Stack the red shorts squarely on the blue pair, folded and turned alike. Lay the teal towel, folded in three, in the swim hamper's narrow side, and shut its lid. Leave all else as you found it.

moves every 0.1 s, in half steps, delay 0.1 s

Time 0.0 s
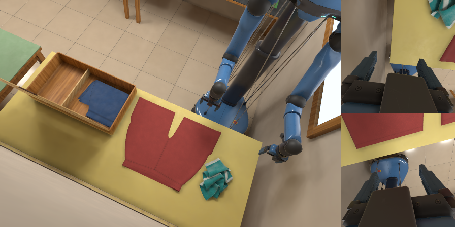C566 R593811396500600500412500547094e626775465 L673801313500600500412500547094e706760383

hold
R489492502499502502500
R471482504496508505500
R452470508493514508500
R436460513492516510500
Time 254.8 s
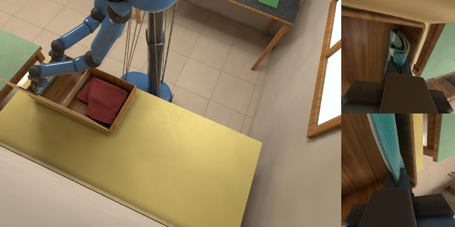C566 R340827479461591517418458538011e417763527 L319827434462591517417458538012e419763443

R517514493 L515512493
R520516490 L519514490
R522518491 L523518489
R522518491499500497500 L523518489498502499500
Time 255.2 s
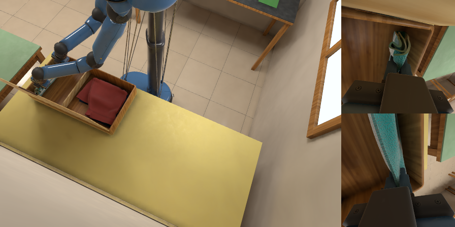C566 R344830478461591517418458538011e419764526 L323830432462591517417458538012e421765443

R522518491 L520518490499502497500
R520518490499500497500 L520518490499500497500
R520520492499502497500 L520520490499500497500
R520520492499502497500 L520520490497502497500
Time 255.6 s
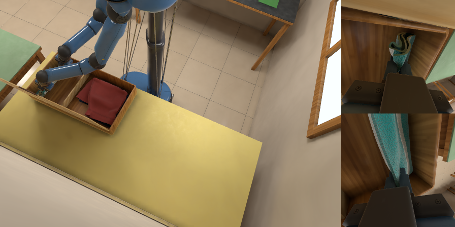C566 R348834475463591517417459538011e420764526 L327834430463591517417459538012e424766442

R520520492497500497500 L520520492
R520520492498500495500 L518520492499500497500
R520522492 L518522492498500495500
R518522492499500497500 L518524492
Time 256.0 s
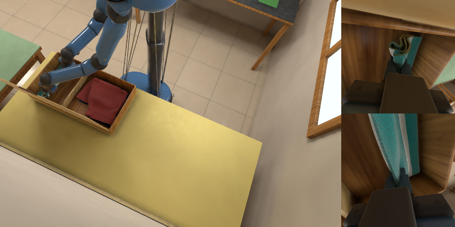C566 R353839473465592516416462539011e421764525 L332839428465592516416462538012e426767442

R519524494498500495500 L520524492497500497500
R517522493498500495500 L518522492498500495500
R515516495 L513516494
R510512495499502497500 L508510496499502497500
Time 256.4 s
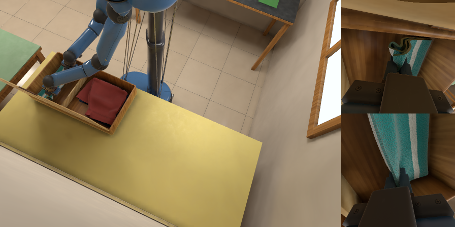C566 R356844472468593515415465539011e421763524 L335845426468594515415465539012e427768442

L505506498
R502500501 L503500499498500499500
hold
hold
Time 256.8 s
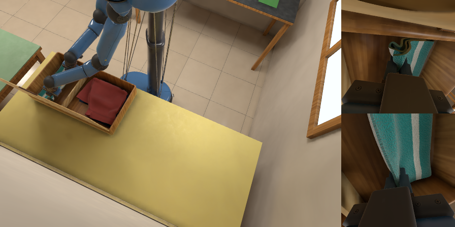C566 R357845471469594514415465540011e421763523 L336846426469594514415466539012e428768442

R504500499500498500510 L503500499501500498510
R507500498500498500515 L505500498501500498514
R507502498 L506500496
R507502498499502497520 L508500496498500499516
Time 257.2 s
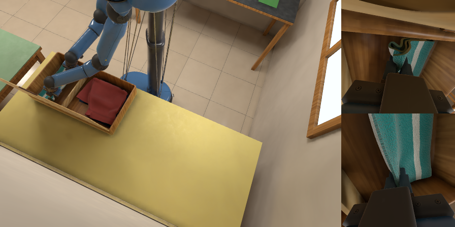C566 R358846471468594514415465539017e422763523 L337846426469594515414466539022e428768442

R510498497498500495500 L510498495497500497500
R513496494496500492500 L515498495496500492500
R520496490494500487500 L522496493494500487500
R526492486492500482500 L528494489492500482497
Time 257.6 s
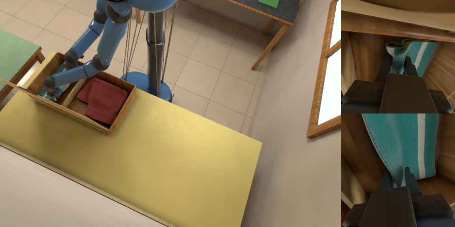C566 R361845470473595512413470540031e422764523 L340845424473596512413470540031e429768442

R530492488490500480500 L531492486490500480509
R531492486490500480497 L531492486490500480507
R530492488492500480500 L530492488492500480500
R528490489493500483500 L528490489493500483500
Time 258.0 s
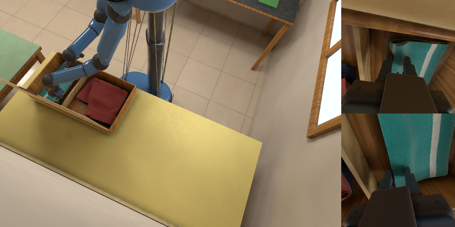C566 R367844467488599505410487541031e422764525 L346844421488599505410486541027e428768442

R520484490494500487500 L520484490494500487500
R515476493495500492500 L515476495495500490503
R510464497499500497500 L509464499499500497500
R504454501502500505504 L503454499502500505504
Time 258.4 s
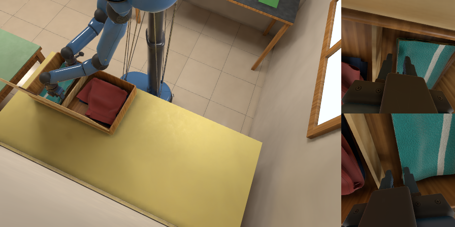C566 R371840465496600501409496541028e422765526 L350841419496600501409496541027e428768442

R502450501504500508500 L502450501504500508500
R500454500504500508500 L502454501504500508500
R500472500 L501472498
R500492500502500501500
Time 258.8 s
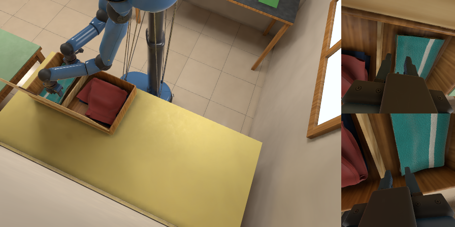C566 R372829465490599503409490541032e425766527 L351829419490599504409490541031e432770443

L497500501
hold
hold
hold
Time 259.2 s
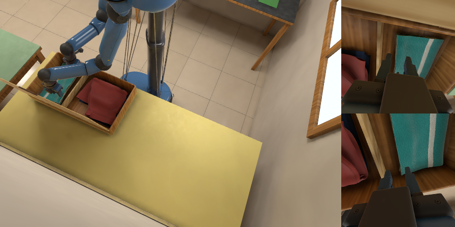C566 R371829465491599504409490541032e425766527 L351829419491600504409490541031e432770443

hold
hold
R500480506 L500494500502500501500
R499458515497500501500 L499486502504498501500
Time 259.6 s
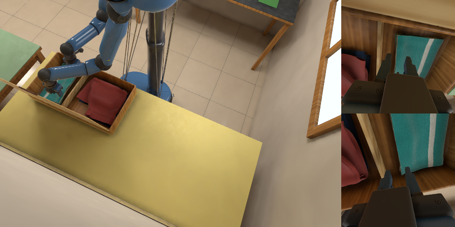C566 R372828465491599504409490541032e425766527 L351829419491599504409490541031e432770443

R499444525495500502500 L501478503505498504500
R500440534495502502500 L504474506505498504500
R503456544497500503500 L505472508508496503500
R504474553497500503500 L504474508508496503500
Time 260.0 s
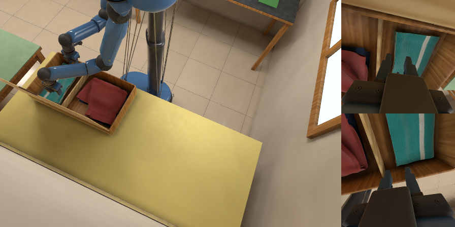C566 R371816471489599500410490542032e427769532 L351824420488599508409486539031e433770443

R503486561495500502500 L504476506507496505500
R504492570495500502500 L504476508508496503500
R508494577497500503500 L503478510506498502500
R509496580497500503500 L505478510505498504500
